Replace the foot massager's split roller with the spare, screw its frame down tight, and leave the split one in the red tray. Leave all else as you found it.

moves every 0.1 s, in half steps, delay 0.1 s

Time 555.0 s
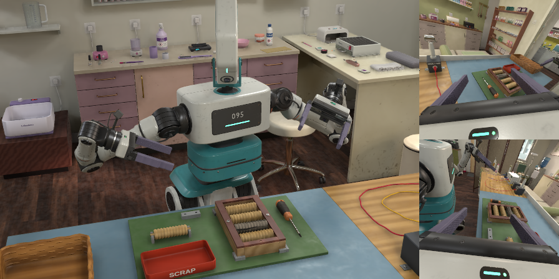C524 R464678605591540508512493401128e384701652 L585670621461529412412461526128e629711721

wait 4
R500492500e500492500 L500492500e500492500
R500480500e500480500 L500480500e500480500
R500468500e500468500 L500468500e500468500
R500458500e500460497 L500458500e501458498
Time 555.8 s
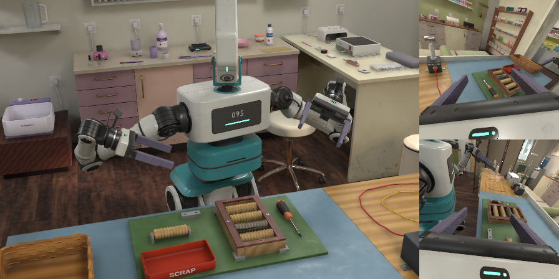C524 R464676605591540508512493401128e384699652 L585668621461529412412461526128e629708721

R500448500e499454494 L500448500e505448496
R500450500e498454496 L500450500e504450498
R500458500e500458500 L500458500e500458500
R500458500e500460500 L500460500e500460500
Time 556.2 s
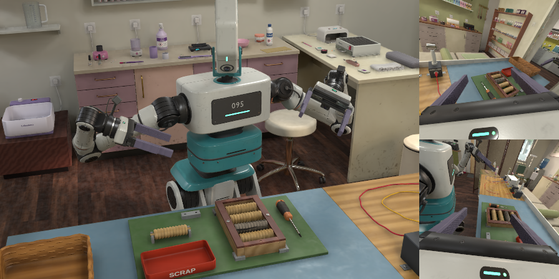C524 R464665605591540508512493401128e384689651 L585657621461529412412461526128e630698720

R500462500e500462500 L500462500e499462502
R500464500e500462503 L500462500e499462502
R500460500e499460502 L500460500e500460500
R500462500e500462500 L500462500e500462500
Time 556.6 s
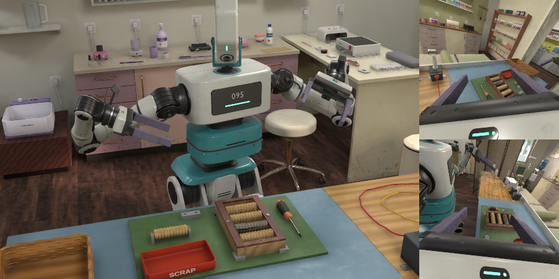C524 R464657605591540508512493401128e384680652 L585648621461529412412460526128e630689720

R500464500e500464500 L500464500e500464500
R500464500e500464500 L500464500e498464499
R500462500e500462500 L500462500e498464499
R500470500e501464506 L500468500e495470504
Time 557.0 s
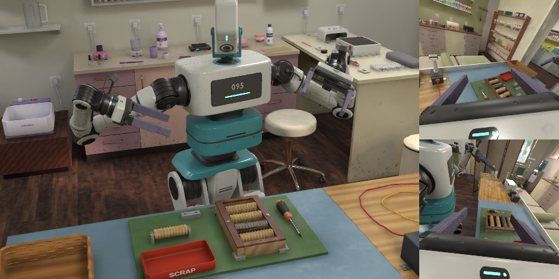C524 R464648605591540508512493401128e384671651 L585640621461529412412461526128e630680720

R500482500e501476508 L500482500e491482506
hold
hold
hold
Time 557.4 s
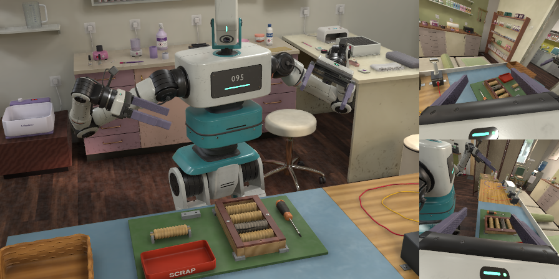C524 R464644605591540508512493401128e384666653 L585635621461529412412461526128e629676721

hold
hold
B500500499
B500500496
B500500490
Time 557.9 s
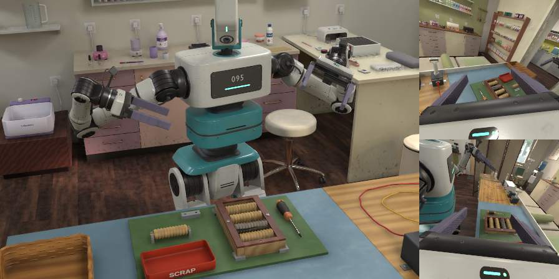C524 R464644605591540508512493401128e384666653 L585635620461529412412461526128e629676721

B500500484
B500500478
B500500472
R499500502 L498500499 B500500467
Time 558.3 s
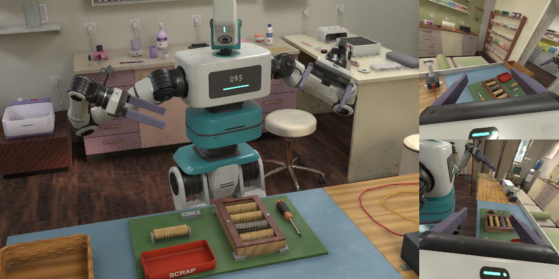C524 R460644607591540504508493401128e382666658 L581635617457529414413461530128e630676715

B500500462
B500500457
B500500451
B500500447
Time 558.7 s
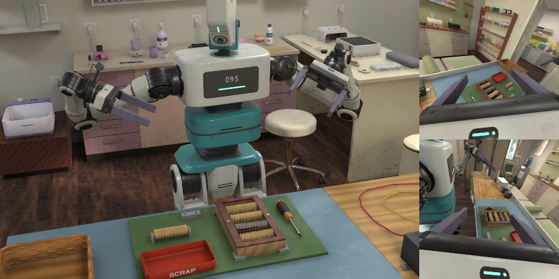C524 R449644612591540493496493400128e378666673 L571635608447529420417461540128e631676700

B500500443
B500500438
B500500434
B500500431
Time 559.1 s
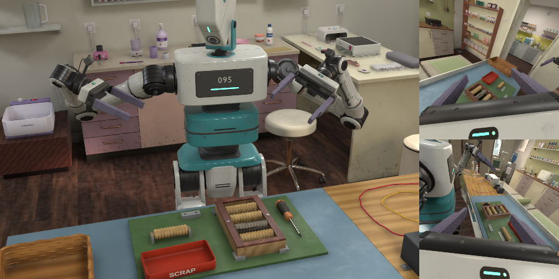C524 R435644624589540477478493403128e375666696 L554635598434529431426461554128e629676677

B500500428
R499500502 B500500425
B500500423
L497500500 B500500421
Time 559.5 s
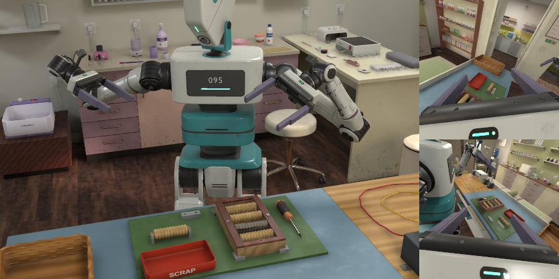C524 R419644641581540458457493410128e378666724 L530635589420529447440461569128e621676650

B500500420
B500500418
B500500417
B500500417
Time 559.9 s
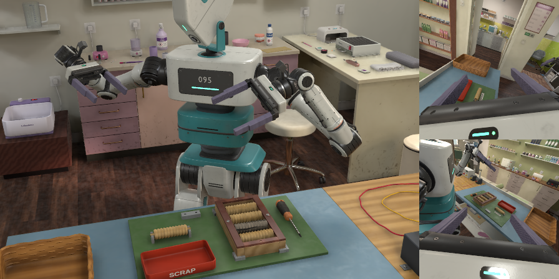C524 R408644664568540439436493424128e388666755 L501635586410529469459461582128e605676622

B500500417
B500500418
B500500419
B500500420
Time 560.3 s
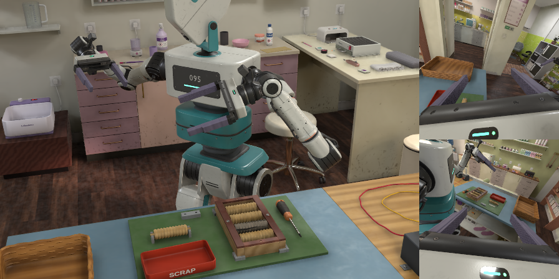C524 R402644690550540423418493443128e407666782 L472635590405529493481461590128e582676598

B500500421
B500500423
B500500426
B500500430
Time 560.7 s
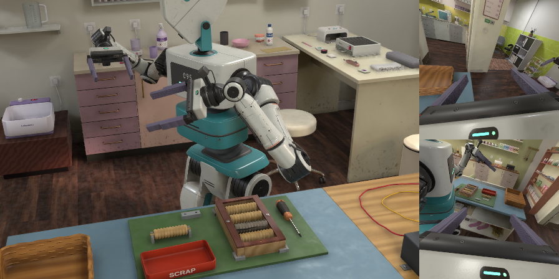C524 R403644715530540413407493464128e430666803 L447635601406529517504461592128e555676582

L501498498 B500500433
B500500436
B500500440
B500500444
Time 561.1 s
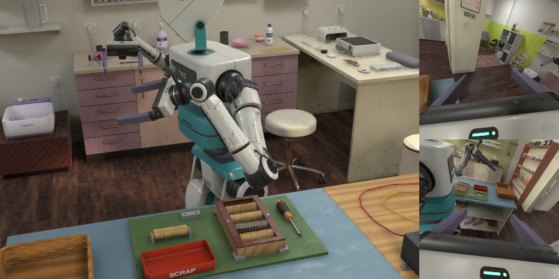C524 R408644733513540409402493482128e454666817 L430635613410529534521460589128e529676574

R498500499 B500500448
B500500453
B500500459
L501500498 B500500464
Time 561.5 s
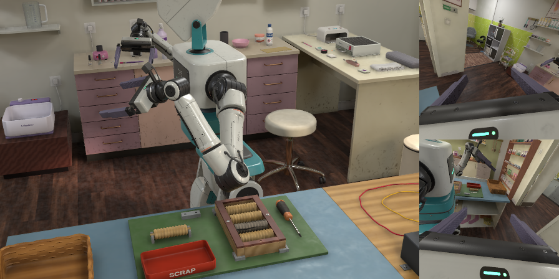C524 R416644751496540409400493501128e474666823 L415635629418529550538461584128e508676571

R501500498 B500500469
B500500475
B500500480
R498500499 L501500498 B500500486
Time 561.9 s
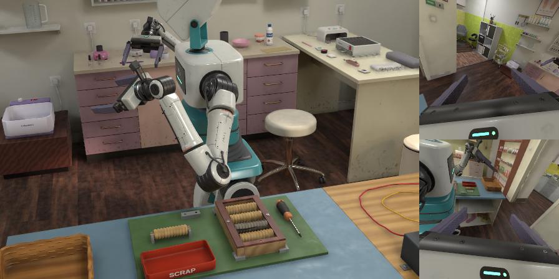C524 R421644758488540409401493510128e486666825 L409635637423529557545461580128e496676571

B500500492
B502500497
B511500500
R498500499 B525500501
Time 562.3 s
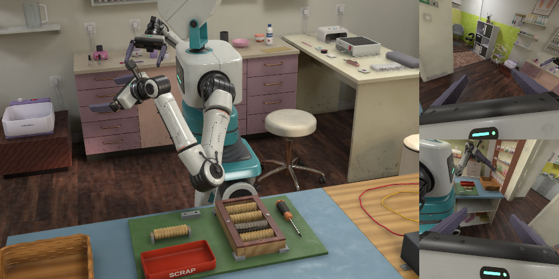C524 R423644761484540410401493514128e490666826 L407635640425529560548461578128e492676571

B540500500
B550500500
B555500500
B553500500
